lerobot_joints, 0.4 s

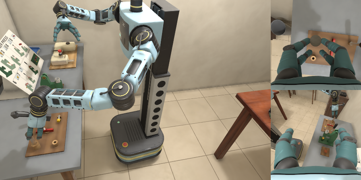R joints 34 57 -20 111 122 -80 25, 421 -141 1103, -7 89 -46, 98 16 15, 112, tips 19 -66 131, 19 66 131, -19 66 131, -19 -66 131. L joints 61 54 -67 81 -117 65 -62, 612 342 893, 39 0 -92, 1 -100 0, 24, tips 18 20 132, 19 -21 132, -19 -18 131, -19 18 131. Torso joints 717. Base. Camera 352 908 1574, -25 -71 -66, -95 30 4
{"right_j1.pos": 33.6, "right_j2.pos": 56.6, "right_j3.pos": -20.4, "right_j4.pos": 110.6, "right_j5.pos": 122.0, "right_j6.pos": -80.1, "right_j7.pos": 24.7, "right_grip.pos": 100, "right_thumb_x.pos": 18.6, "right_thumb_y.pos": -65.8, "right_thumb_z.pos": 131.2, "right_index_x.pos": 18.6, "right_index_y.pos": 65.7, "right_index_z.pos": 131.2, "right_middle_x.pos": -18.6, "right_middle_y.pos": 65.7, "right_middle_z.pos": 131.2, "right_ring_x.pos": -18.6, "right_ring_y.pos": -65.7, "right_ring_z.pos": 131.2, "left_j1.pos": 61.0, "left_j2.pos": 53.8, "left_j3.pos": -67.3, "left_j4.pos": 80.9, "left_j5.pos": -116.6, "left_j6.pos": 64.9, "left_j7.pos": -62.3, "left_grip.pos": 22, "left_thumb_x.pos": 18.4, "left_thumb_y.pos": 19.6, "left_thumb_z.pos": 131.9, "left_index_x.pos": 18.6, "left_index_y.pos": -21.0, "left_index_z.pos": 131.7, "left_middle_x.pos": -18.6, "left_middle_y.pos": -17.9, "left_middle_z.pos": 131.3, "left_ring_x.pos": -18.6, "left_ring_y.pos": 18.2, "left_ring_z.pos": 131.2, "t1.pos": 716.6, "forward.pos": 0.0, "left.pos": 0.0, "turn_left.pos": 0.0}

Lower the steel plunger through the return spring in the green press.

{"right_j1.pos": 33.6, "right_j2.pos": 56.6, "right_j3.pos": -20.4, "right_j4.pos": 110.5, "right_j5.pos": 122.0, "right_j6.pos": -80.1, "right_j7.pos": 24.7, "right_grip.pos": 100, "right_thumb_x.pos": 18.6, "right_thumb_y.pos": -65.8, "right_thumb_z.pos": 131.2, "right_index_x.pos": 18.6, "right_index_y.pos": 65.7, "right_index_z.pos": 131.2, "right_middle_x.pos": -18.6, "right_middle_y.pos": 65.7, "right_middle_z.pos": 131.2, "right_ring_x.pos": -18.6, "right_ring_y.pos": -65.7, "right_ring_z.pos": 131.2, "left_j1.pos": 60.9, "left_j2.pos": 53.7, "left_j3.pos": -67.4, "left_j4.pos": 80.8, "left_j5.pos": -116.7, "left_j6.pos": 64.7, "left_j7.pos": -62.3, "left_grip.pos": 7, "left_thumb_x.pos": 18.4, "left_thumb_y.pos": -0.5, "left_thumb_z.pos": 122.0, "left_index_x.pos": 18.6, "left_index_y.pos": 10.8, "left_index_z.pos": 115.3, "left_middle_x.pos": -18.6, "left_middle_y.pos": 10.1, "left_middle_z.pos": 115.9, "left_ring_x.pos": -18.6, "left_ring_y.pos": -10.5, "left_ring_z.pos": 115.7, "t1.pos": 716.4, "forward.pos": 0.2, "left.pos": 0.3, "turn_left.pos": 0.0}
